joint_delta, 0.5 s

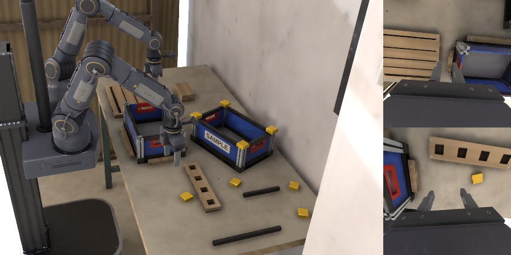R joints 27 19 6 106 -27 51 -17, 402 -379 95, 0 1 -100, 21 -98 -1, 65. L joints -48 38 -40 97 4 57 11, 461 98 147, 0 0 -100, -1 -100 0, 26. Torso joints 503. Base. Camera 6 -1636 1086, 29 79 -54, 95 -32 4

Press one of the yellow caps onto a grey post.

R607623490358505476301500 B500500500
